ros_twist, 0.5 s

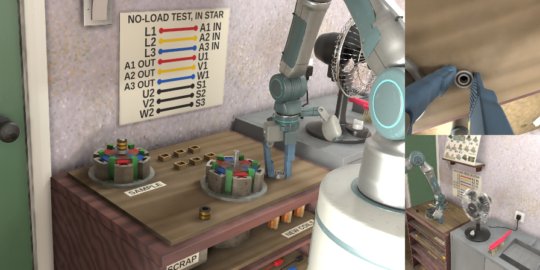R 420 -299 24, -6 -6 -100, -70 -71 8, 31. Camera -204 929 604, 56 -75 -34, -79 -61 6

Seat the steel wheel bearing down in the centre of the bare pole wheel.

twist: {linear: {x: 0.006, y: 0.020, z: 0.053}, angular: {x: 0.00, y: 0.00, z: 0.01}}
gripper: {position: 0.000}
